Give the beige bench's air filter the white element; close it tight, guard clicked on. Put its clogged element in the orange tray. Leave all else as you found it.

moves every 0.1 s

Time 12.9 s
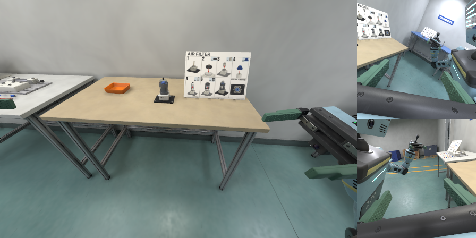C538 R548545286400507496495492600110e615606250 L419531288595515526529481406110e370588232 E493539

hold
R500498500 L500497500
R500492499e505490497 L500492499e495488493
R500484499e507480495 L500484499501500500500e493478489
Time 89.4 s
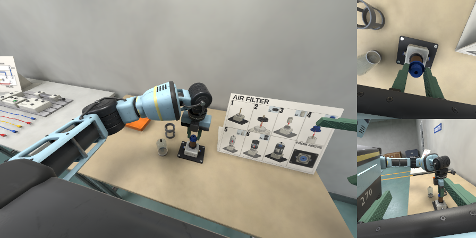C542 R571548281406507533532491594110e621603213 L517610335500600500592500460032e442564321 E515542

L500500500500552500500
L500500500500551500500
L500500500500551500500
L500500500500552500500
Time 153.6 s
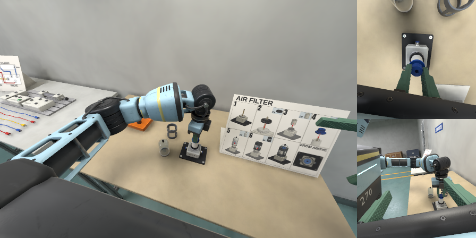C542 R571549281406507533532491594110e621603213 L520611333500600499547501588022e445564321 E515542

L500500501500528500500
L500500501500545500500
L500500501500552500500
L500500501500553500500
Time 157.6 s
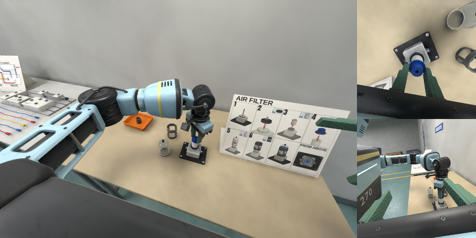C542 R571549281406507533532491594110e621603213 L520611333500600500446500584032e444555322 E515542

L500501500500448500500
L500501500500448500500
L500500499500448500500
L500500500500448499500
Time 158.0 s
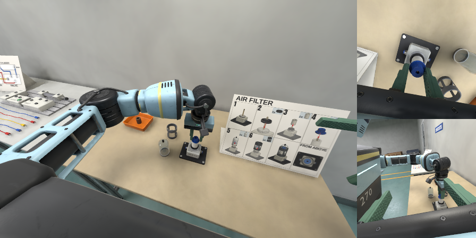C542 R571549281406507533532491594110e621603213 L520611333499600500401499512032e444556322 E515542

L500500500500448499500
L500500500500448500500e500499500
L500500500500448500500
L500500500500448500500
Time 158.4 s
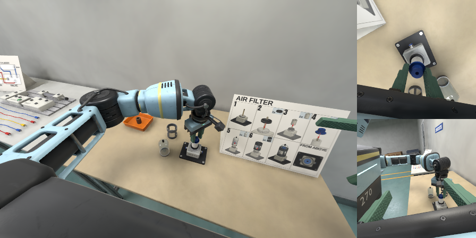C542 R571549281406507533532491594110e621603213 L520611333500600500422500438032e444556322 E515542

L500500500500448500500
L500500500500448500500
L500500500500448500500
L500500500500448500500
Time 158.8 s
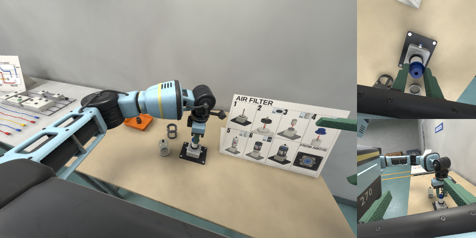C542 R571549281406507533532491594110e621603213 L520611333499600499479499402032e444558322 E515542

L500500500500456499500
L500500500501476500500
hold
L500500500500500500500
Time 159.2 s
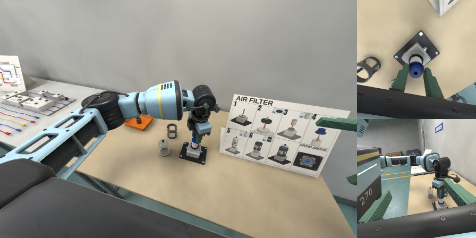C542 R571548281406507533532491594110e621603213 L520611333499600500529500404032e444558321 E515542

hold
L500500500500500500469
hold
hold
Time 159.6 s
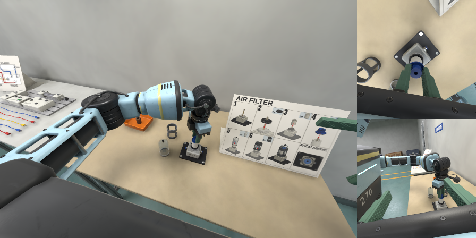C542 R571548281406507533532491594110e621603213 L520611333499600500529500404022e444558321 E515542

hold
L500500499500509500500
L500500499500528500500
L500500499500544500500
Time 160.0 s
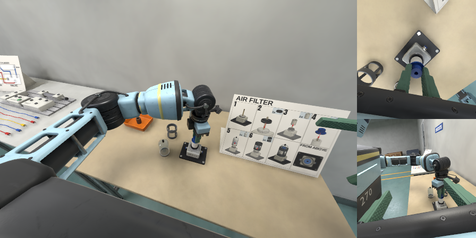C542 R571549281406507533532491594110e621603213 L520611333500600500511500401022e444558321 E515542

L500500500500550500500
L500500500500551500500
L500500500500551500500
L500500501500551501500
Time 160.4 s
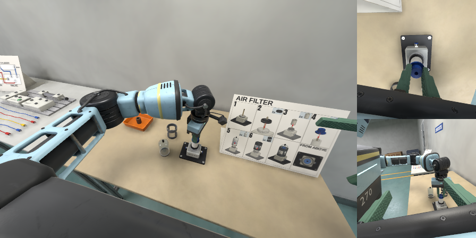C542 R571548281406507533532491594110e621603213 L520611333500600500439500421022e444557322 E515542

L501500501500550501500
L501500501500551501500
L501500501500551500500
L501500502500551500500
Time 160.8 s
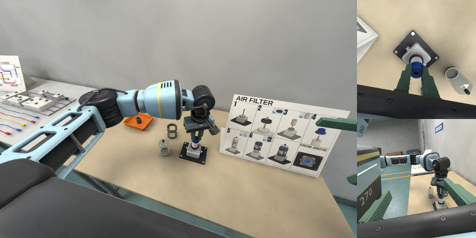C542 R571548281406507533532491594110e621603214 L520611333500600500403500476022e444556322 E515542

L502500502500551500500
L502500502500551500500
L502500502500550500500
L503500502500543500500
